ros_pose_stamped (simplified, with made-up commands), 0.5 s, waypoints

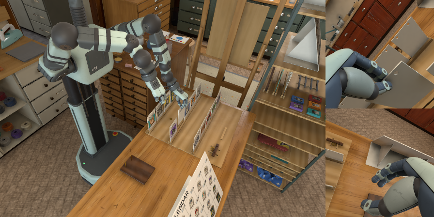R 535 -28 423, -18 31 -93, 91 -32 -28, 32, tips 13 16 105, 20 59 106, 5 62 105, -9 34 56. L 552 201 189, 16 -1 -99, -99 -3 -16, 0, tips 12 -33 104, 19 -43 106, 6 -43 105, -9 -36 47. Base. Camera 915 -620 1048, -37 61 -71, 83 55 4
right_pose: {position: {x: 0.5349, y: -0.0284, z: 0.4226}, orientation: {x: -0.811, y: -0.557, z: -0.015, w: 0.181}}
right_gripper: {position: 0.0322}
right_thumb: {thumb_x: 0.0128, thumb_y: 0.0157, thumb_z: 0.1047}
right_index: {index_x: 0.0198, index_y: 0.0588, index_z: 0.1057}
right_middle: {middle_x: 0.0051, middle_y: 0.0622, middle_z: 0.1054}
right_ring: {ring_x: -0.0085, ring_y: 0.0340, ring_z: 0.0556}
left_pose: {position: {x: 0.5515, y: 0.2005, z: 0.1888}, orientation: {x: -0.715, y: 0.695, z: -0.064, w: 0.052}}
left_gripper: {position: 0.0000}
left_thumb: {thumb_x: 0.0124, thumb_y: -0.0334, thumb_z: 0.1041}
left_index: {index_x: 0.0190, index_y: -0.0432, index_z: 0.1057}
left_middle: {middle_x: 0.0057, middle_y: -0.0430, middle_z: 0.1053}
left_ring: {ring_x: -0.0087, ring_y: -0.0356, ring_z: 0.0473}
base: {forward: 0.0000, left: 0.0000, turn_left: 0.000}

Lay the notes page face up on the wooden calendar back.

right_pose: {position: {x: 0.5136, y: -0.0324, z: 0.3987}, orientation: {x: -0.854, y: -0.420, z: -0.026, w: 0.305}}
right_gripper: {position: 0.0118}
right_thumb: {thumb_x: 0.0133, thumb_y: 0.0290, thumb_z: 0.1028}
right_index: {index_x: 0.0193, index_y: 0.0494, index_z: 0.1042}
right_middle: {middle_x: 0.0051, middle_y: 0.0503, middle_z: 0.1039}
right_ring: {ring_x: -0.0085, ring_y: 0.0340, ring_z: 0.0545}
left_pose: {position: {x: 0.5660, y: 0.2022, z: 0.2406}, orientation: {x: -0.669, y: 0.730, z: -0.117, w: 0.069}}
left_thumb: {thumb_x: 0.0136, thumb_y: -0.0466, thumb_z: 0.0991}
left_index: {index_x: 0.0174, index_y: -0.0353, index_z: 0.1026}
left_middle: {middle_x: 0.0046, middle_y: -0.0351, middle_z: 0.1010}
left_ring: {ring_x: -0.0087, ring_y: -0.0357, ring_z: 0.0472}
base: {forward: -0.0001, left: 0.0000, turn_left: 0.000}
